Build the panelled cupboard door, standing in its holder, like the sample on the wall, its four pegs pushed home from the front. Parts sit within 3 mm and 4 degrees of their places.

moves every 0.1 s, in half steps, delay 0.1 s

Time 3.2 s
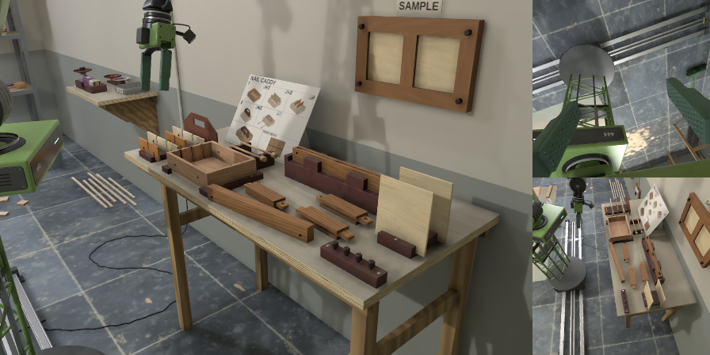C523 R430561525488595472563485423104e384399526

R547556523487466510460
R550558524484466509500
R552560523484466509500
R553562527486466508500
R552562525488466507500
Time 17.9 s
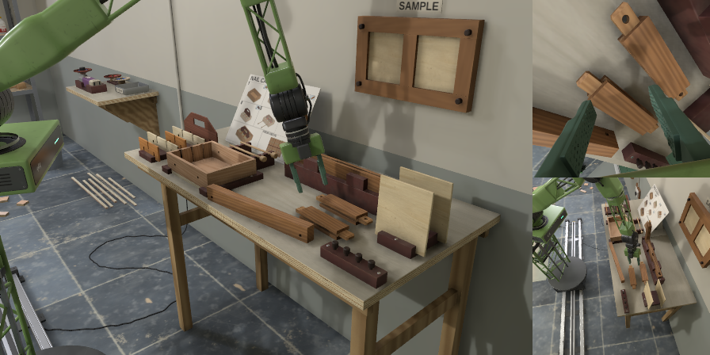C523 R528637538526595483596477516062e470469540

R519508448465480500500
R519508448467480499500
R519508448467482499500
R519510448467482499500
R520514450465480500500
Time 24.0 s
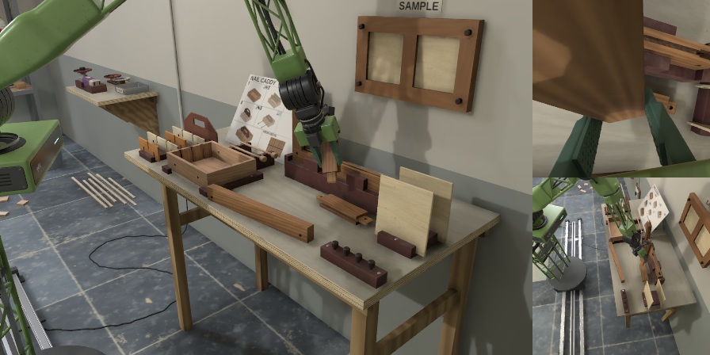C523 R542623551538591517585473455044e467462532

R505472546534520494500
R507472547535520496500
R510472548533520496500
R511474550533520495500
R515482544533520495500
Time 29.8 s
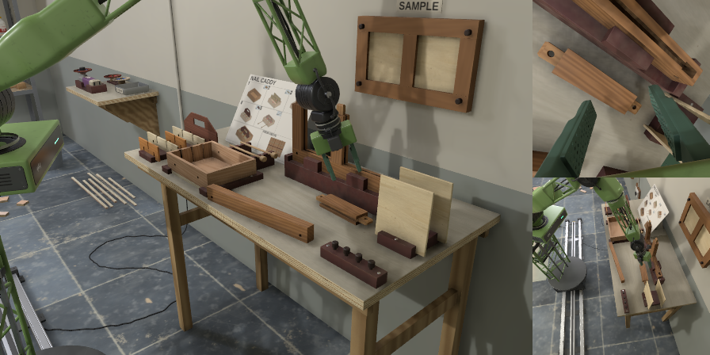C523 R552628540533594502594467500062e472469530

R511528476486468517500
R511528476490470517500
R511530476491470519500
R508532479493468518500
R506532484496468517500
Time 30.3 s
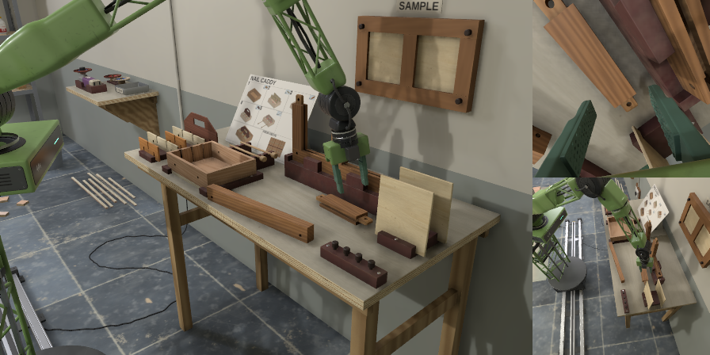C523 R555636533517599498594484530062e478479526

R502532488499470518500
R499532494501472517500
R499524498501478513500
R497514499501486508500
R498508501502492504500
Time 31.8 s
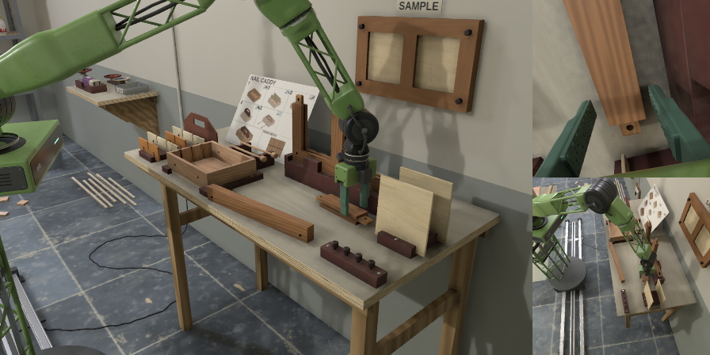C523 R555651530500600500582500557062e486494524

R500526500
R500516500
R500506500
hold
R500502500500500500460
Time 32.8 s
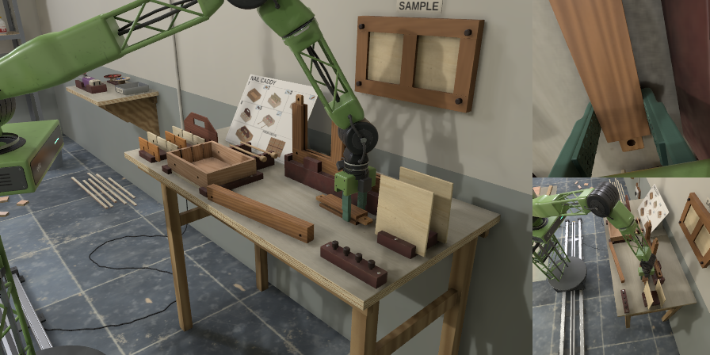C523 R555657530500600500582500557044e488499524

R500500500500500500490
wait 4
R500492500500502500500
R500484500499504498500
R501472497499510492500
R499464494500516485500
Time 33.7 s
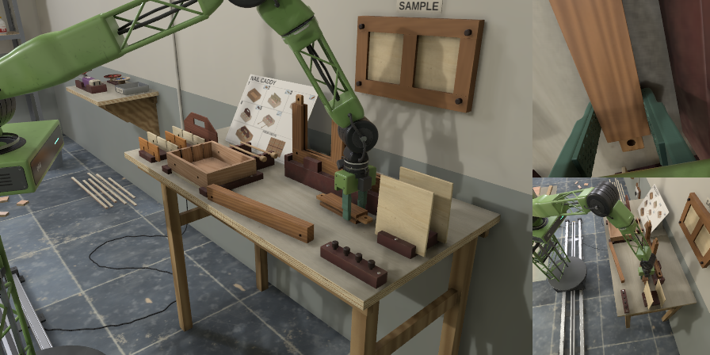C523 R555655530501600500583499556044e487498524

R494460487502522480500
R489462481503528477500
R485466476504530479500
R483470475507530480500
R477474473511528480500
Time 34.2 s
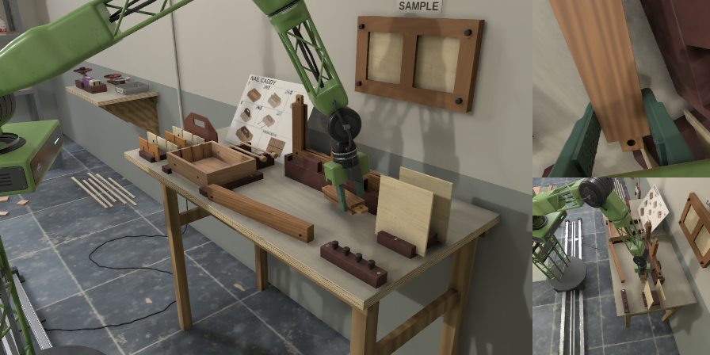C523 R553646526519598499591483537044e481485522

R477474473513528479500
R478476470515530480500
R480476474516528482500
R479474476520526481500
R482472479523526482500
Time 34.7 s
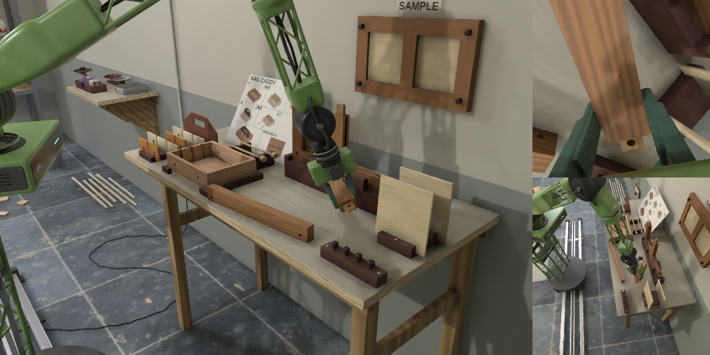C523 R548639519537593503592463508044e476475515

R490468482523524482500
R500464489523522482500
R512464497526520480500
R522464506528518479500
R530468513529516481500
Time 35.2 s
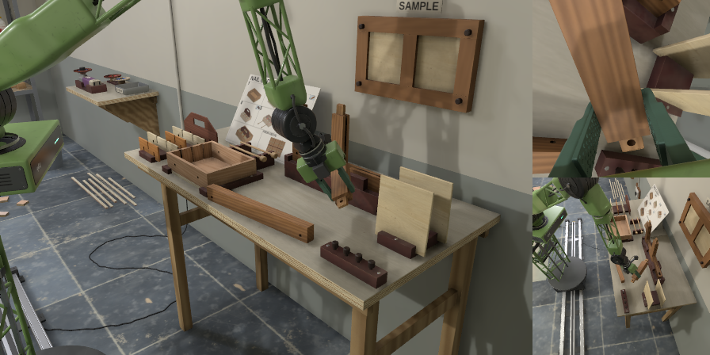C523 R546630515555583512583448479044e473469508

R533470521529514481500
R534474522531512480500
R536476522533512481500
R536476522534510483500
R534478524535508485500
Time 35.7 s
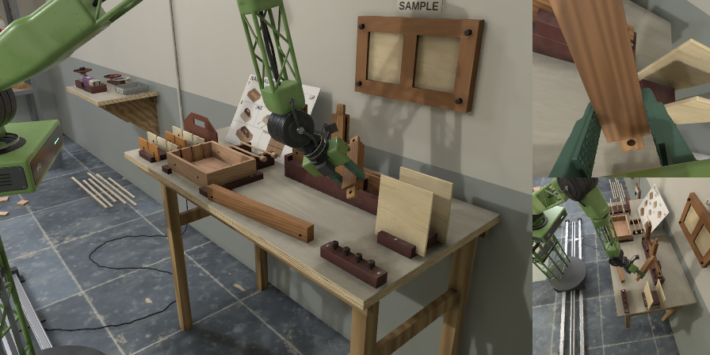C523 R555623520570567524569445453044e474470505

R533480525535508485500
R532480523536506487500
R529480522536504487500
R529480522538502488500
R530482524538500488500
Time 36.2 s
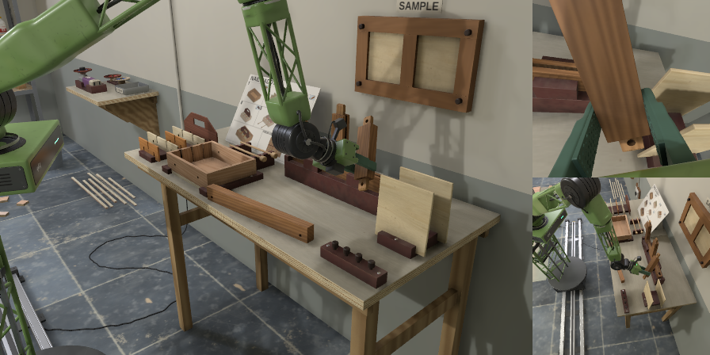C523 R564617526579547538559456432044e478477504

R530480524536498489500
R530480524537498490500
R528482525538496492500
R527486523537494490500
R525490522537492490500
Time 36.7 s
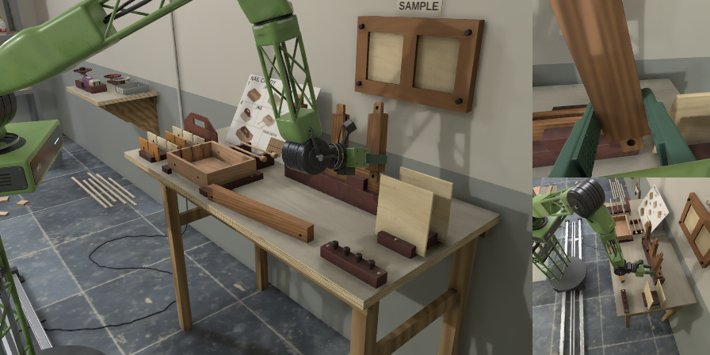C523 R572612533582524552557477421044e483487502

R525494522536492493500
R519498520533492495500
R513502514524492496500
R508504508516494497500
R503500503508498499500
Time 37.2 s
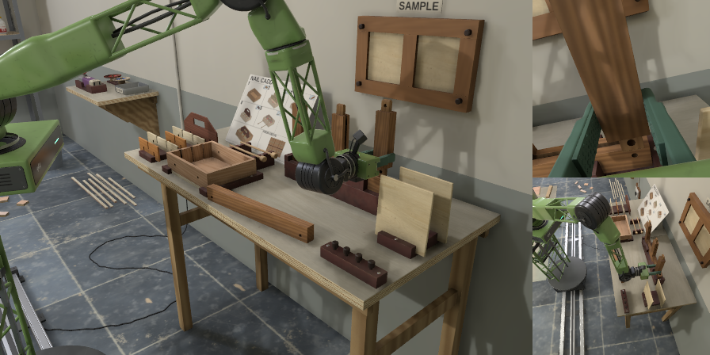C523 R578611538579503562562498421044e488500501

hold
hold
hold
R504502505
R510504509
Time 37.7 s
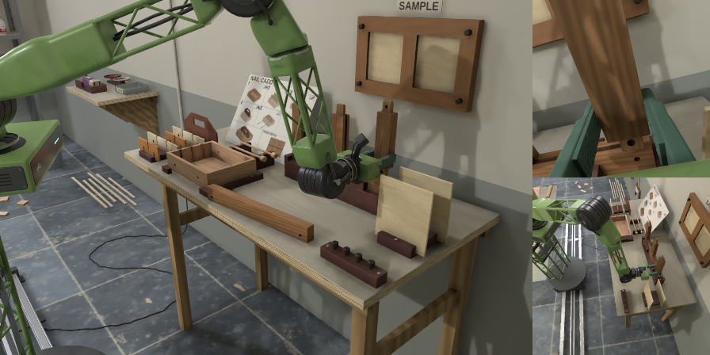C523 R578611539578500562562500422044e489502501

R514508512499502498500
R514510513
R514514512
R509518505
R503524501
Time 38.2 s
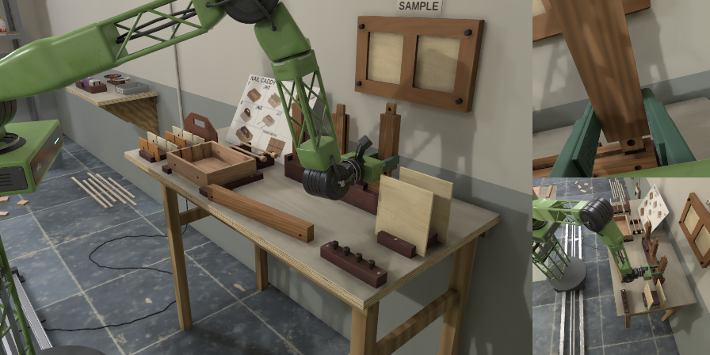C523 R582614542579500562562499421044e490505504

R500528500
R500530500
R499528498
R500520500
R500512500
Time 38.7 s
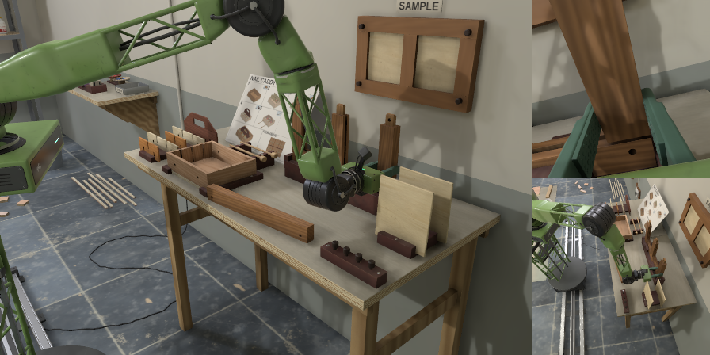C523 R582621542579500562562499421044e493512504

hold
hold
R500506500498500501518
hold
hold
hold
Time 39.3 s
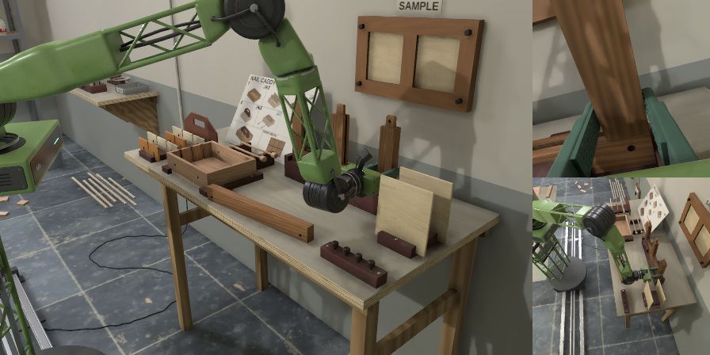C523 R582622542579500562562500421051e493513504

hold
hold
hold
hold
R491498495
R481496486
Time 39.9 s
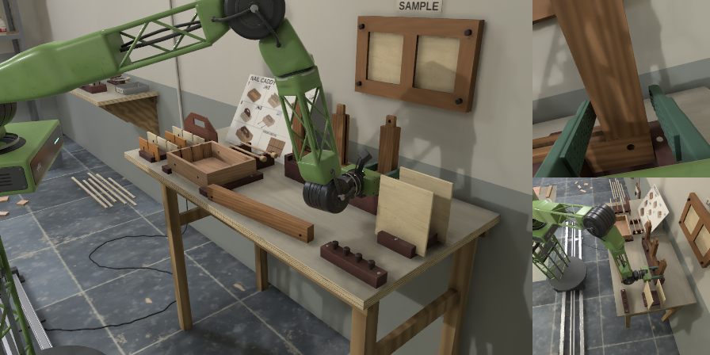C523 R582622542579500562562499421062e493513504

R469492474498500501500
R462492468494500502500
R460494467486502504500
R463496470478502505500
R468498472470500506500
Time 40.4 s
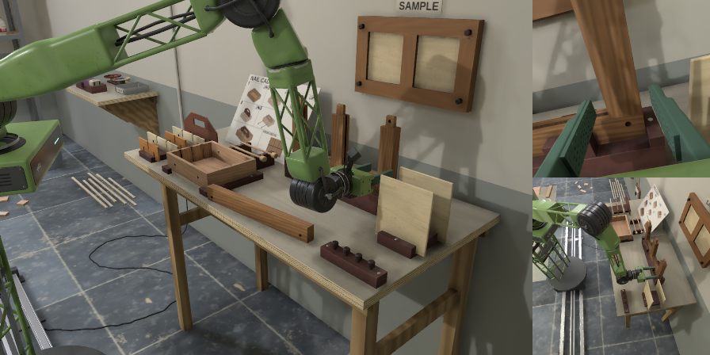C523 R573621535579506560561495421062e491507499

R469502474466500508500
R470502476463500510500
R470502476463498510500
R471502473463496510500
R473502473463496510500
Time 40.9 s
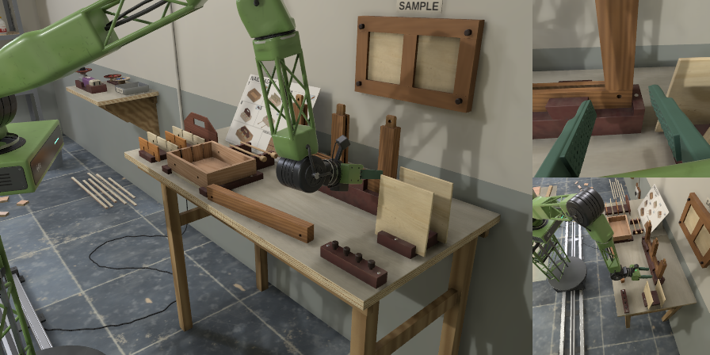C523 R564621528578530555562474426062e485492495

R470498471465494509500
R470496471464492507466
R473496468464492507500
R478492470464492507500
R484486468464490507500
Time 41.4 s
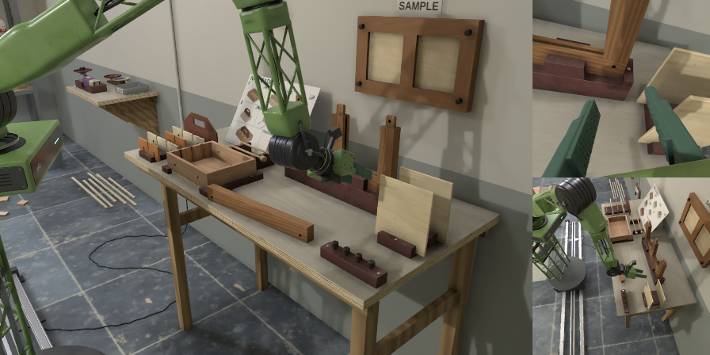C523 R557620520572553546569456442046e478478494

R488486468464490507500
R495482469463488505500
R503480472465488504500
R510476474464488502500
R516476476464486502500
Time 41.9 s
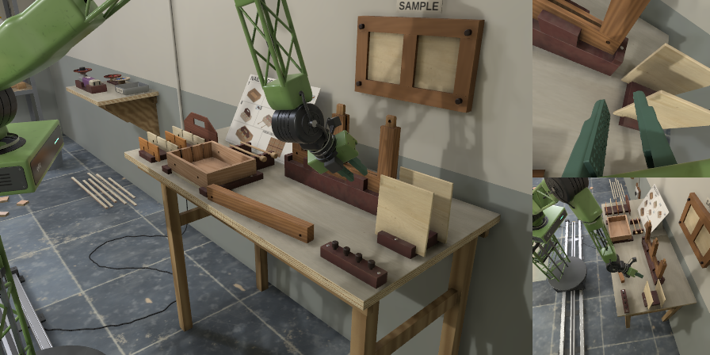C523 R555615511565569533576444467028e471466495

R521476478465486504500
R523478477465486504500
R524480479465486504500
R524478479467486504500
R525478478467486505500
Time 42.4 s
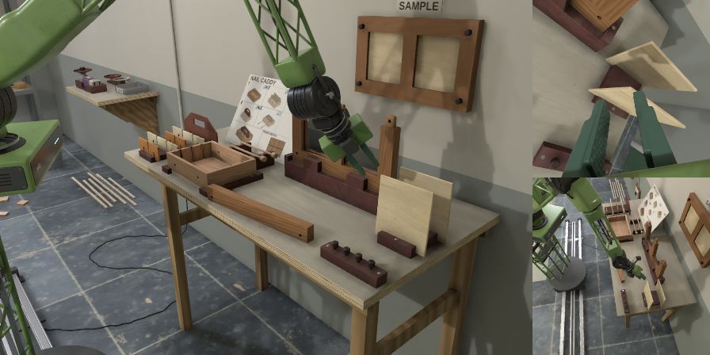C523 R561609505559579517580441497028e466460498

R527482477466486506500
R529486477464486507500
R528486475466486508500
R532486473467486510500
R534488472467486510500
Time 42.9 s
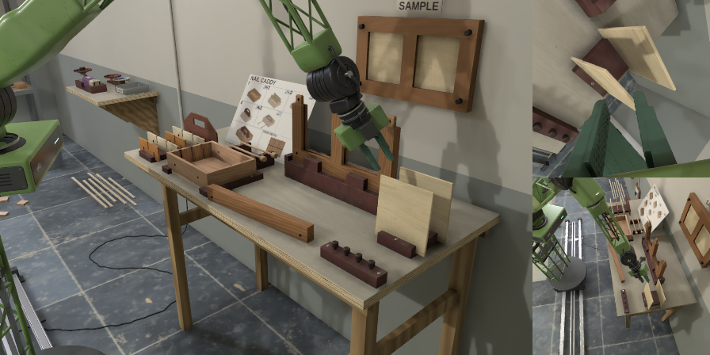C523 R568605499553585499582449526028e466458502

R534494472466486512500
R535496470467486514500
R535498470467486514500
R533502470468488516500
R530508474469488518500
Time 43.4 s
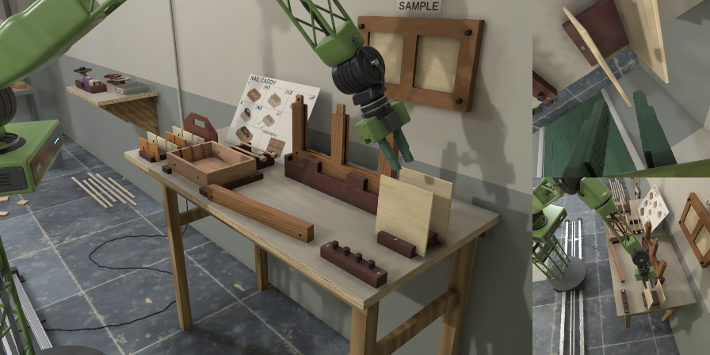C523 R577604491543588479582471549028e470463506

R528514475470488517500
R520520481473490518500
R512522486476490519500
R503520492483492516500
R500514496489496509500
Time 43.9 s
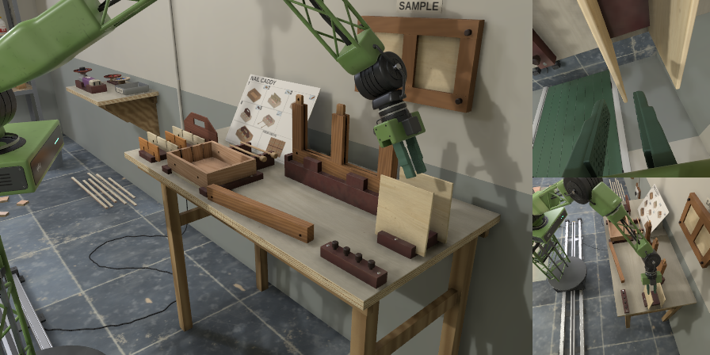C523 R582609486531587461579499561028e477475509

R498508496493498505500
hold
hold
hold
R501508502
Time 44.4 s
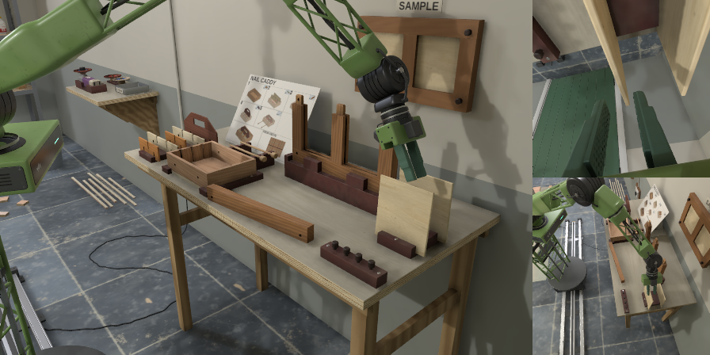C523 R582610485528587459578504562028e478478511

R500518500
R500532500
R500540500
R501544502
R500538500
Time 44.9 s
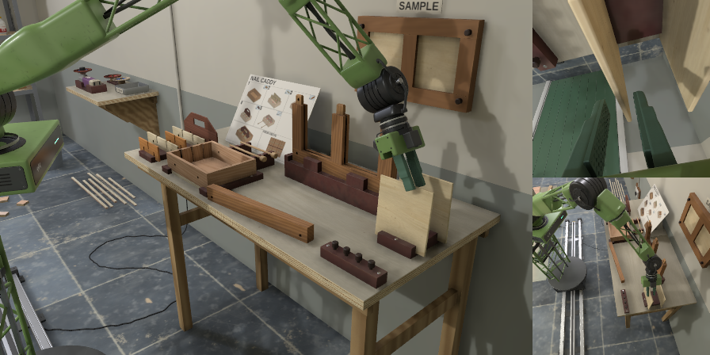C523 R582617485528587459578504562028e480481511

R500526500
R500514500
R500508500
hold
hold
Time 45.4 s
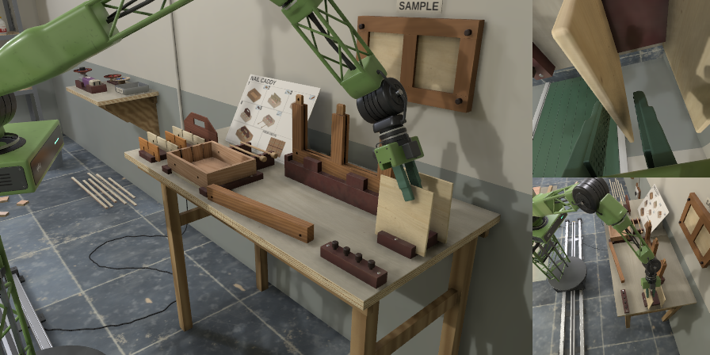C523 R582622486528587459578504562028e482486511

R500500500500500500472
hold
hold
hold
hold
hold
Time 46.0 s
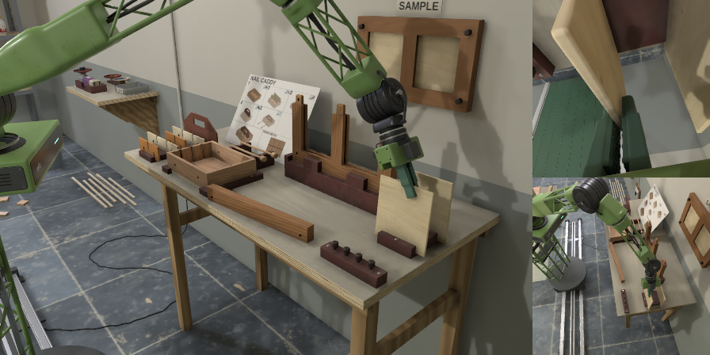C523 R582622485528587459578504562005e482486511

hold
hold
R500492500
R500482500
R501464502
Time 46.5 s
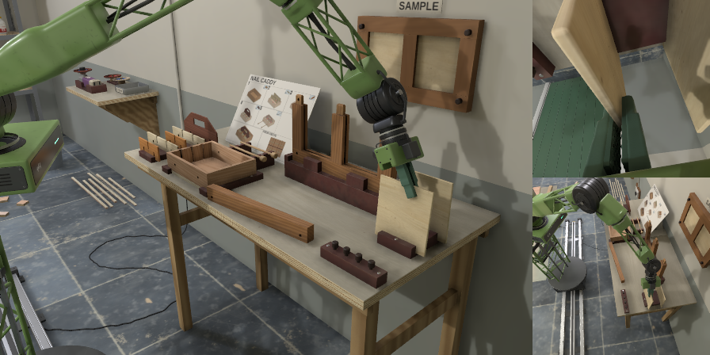C523 R582622485528587459578504562005e482485511

R501448506
R498428516500502500500
R495416528499504498500
R493410544501504497500
R489408555
